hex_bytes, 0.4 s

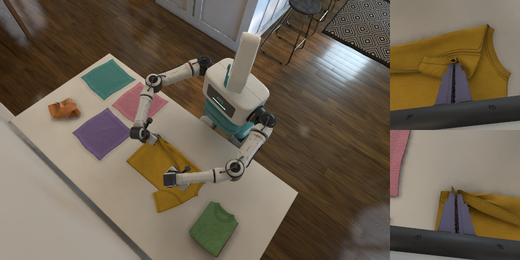R -123 1301 640, 29 88 37, 78 0 -62, 3. L 65 1299 397, 34 88 33, 69 1 -73, 3. Base. Camera 2128, 8 88 47, 100 -9 0

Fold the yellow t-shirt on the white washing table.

7F37C980B800800800FBD81B87A81D7E98057F3FAC800800800
